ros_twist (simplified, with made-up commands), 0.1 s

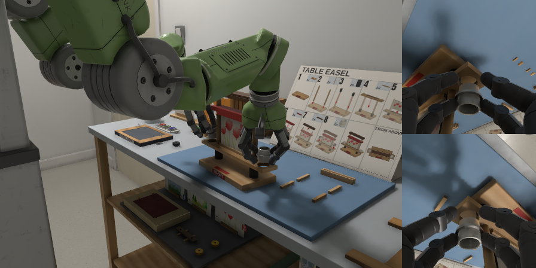R 419 -93 109, 29 23 -93, -61 79 0, 24, tips 19 -20 147, 18 20 147, -18 21 147, -18 -21 147. L 452 160 109, 24 -32 -91, 79 61 0, 24, tips 19 20 147, 18 -20 146, -18 -21 147, -18 20 147. Base. Camera -145 -584 381, 59 76 -29, 79 -62 -2

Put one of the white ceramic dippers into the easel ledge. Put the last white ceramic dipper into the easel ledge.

right_twist: {linear: {x: 0.000, y: 0.000, z: 0.000}, angular: {x: 0.00, y: 0.00, z: 0.00}}
right_gripper: {position: 0.024}
right_thumb: {thumb_x: 0.000, thumb_y: 0.000, thumb_z: 0.000}
right_index: {index_x: 0.000, index_y: 0.000, index_z: 0.000}
right_middle: {middle_x: 0.000, middle_y: 0.000, middle_z: 0.000}
right_ring: {ring_x: 0.000, ring_y: 0.000, ring_z: 0.000}
left_twist: {linear: {x: 0.000, y: 0.000, z: 0.000}, angular: {x: 0.00, y: 0.00, z: 0.00}}
left_gripper: {position: 0.024}
left_thumb: {thumb_x: 0.000, thumb_y: 0.000, thumb_z: 0.000}
left_index: {index_x: 0.000, index_y: 0.000, index_z: 0.000}
left_middle: {middle_x: 0.000, middle_y: 0.000, middle_z: 0.000}
left_ring: {ring_x: 0.000, ring_y: 0.000, ring_z: 0.000}
cmd_vel: {linear: {x: 0.000, y: 0.000}, angular: {z: 0.00}}
